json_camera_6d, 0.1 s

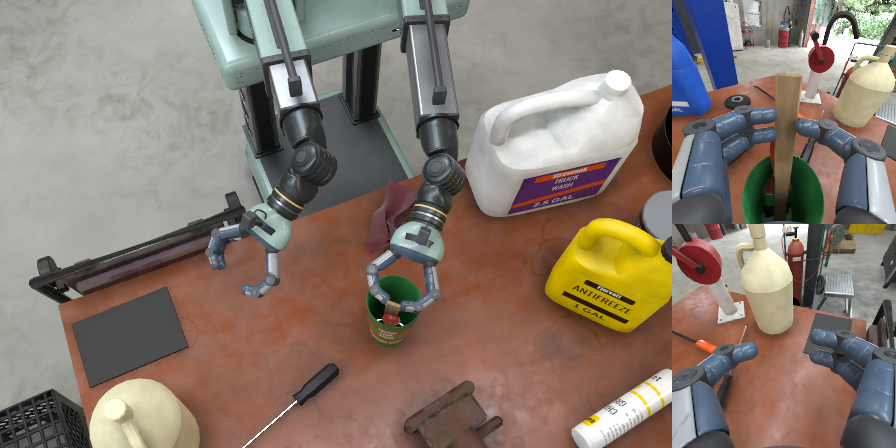R -181 95 1202, -59 80 14, -73 -60 33, 52, tips 0 -35 132, 12 33 133, -12 34 133. L 97 139 1170, -37 91 -18, -93 -35 13, 18, tips 0 20 130, 12 -15 130, -12 -15 131. Camera 1362, 0 -44 -90
{"right": {"position": [-0.181, 0.095, 1.202], "rotation": [-0.344, -0.096, -0.934, -0.730, -0.598, 0.330], "gripper": 0.052, "thumb": [0.000, -0.035, 0.132], "index": [0.012, 0.033, 0.133], "middle": [-0.012, 0.034, 0.133]}, "left": {"position": [0.097, 0.139, 1.170], "rotation": [-0.052, -0.217, -0.975, -0.929, -0.348, 0.127], "gripper": 0.018, "thumb": [0.000, 0.020, 0.130], "index": [0.012, -0.015, 0.130], "middle": [-0.012, -0.015, 0.131]}}

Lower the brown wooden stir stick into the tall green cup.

{"right": {"position": [-0.181, 0.095, 1.202], "rotation": [-0.344, -0.095, -0.934, -0.731, -0.597, 0.330], "gripper": 0.052, "thumb": [0.000, -0.035, 0.132], "index": [0.012, 0.034, 0.133], "middle": [-0.012, 0.034, 0.134]}, "left": {"position": [0.096, 0.140, 1.171], "rotation": [-0.054, -0.213, -0.976, -0.929, -0.348, 0.127], "gripper": 0.003, "thumb": [0.000, 0.017, 0.128], "index": [0.012, -0.013, 0.129], "middle": [-0.012, -0.012, 0.129]}}
